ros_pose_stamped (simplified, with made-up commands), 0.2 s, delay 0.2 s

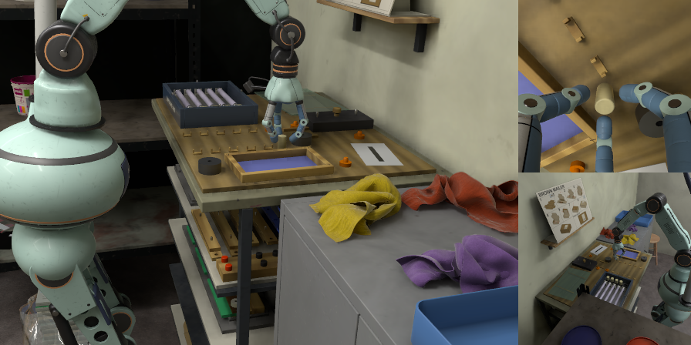R 478 -68 51, 0 -1 -100, 89 45 0, 36, tips 0 -26 146, 23 13 147, -23 13 147. Base. Camera -3 -1356 495, 29 88 -37, 95 -30 3
pose: {position: {x: 0.4781, y: -0.0682, z: 0.0509}, orientation: {x: 0.524, y: 0.852, z: -0.002, w: 0.002}}
gripper: {position: 0.0360}
thumb: {thumb_x: 0.0000, thumb_y: -0.0258, thumb_z: 0.1462}
index: {index_x: 0.0228, index_y: 0.0130, index_z: 0.1468}
middle: {middle_x: -0.0227, middle_y: 0.0127, middle_z: 0.1469}
base: {forward: 0.0000, left: 0.0000, turn_left: 0.000}

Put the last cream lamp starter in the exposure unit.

pose: {position: {x: 0.4783, y: -0.0682, z: 0.0510}, orientation: {x: 0.524, y: 0.851, z: -0.002, w: 0.002}}
gripper: {position: 0.0230}
thumb: {thumb_x: 0.0000, thumb_y: -0.0187, thumb_z: 0.1467}
index: {index_x: 0.0160, index_y: 0.0090, index_z: 0.1469}
middle: {middle_x: -0.0159, middle_y: 0.0087, middle_z: 0.1470}
